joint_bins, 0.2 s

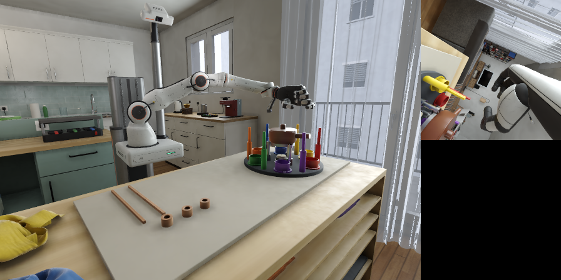R joints -69 59 44 -105 86 -7, 593 613 251, 69 -67 -27, 69 73 -3, 31, tips 23 30 157, 23 103 159, 9 62 105, -14 57 94, -30 56 84. Torso joints 511. Base. Camera 1200 -330 315, -81 55 -20, 57 82 -3

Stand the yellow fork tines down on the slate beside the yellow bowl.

done
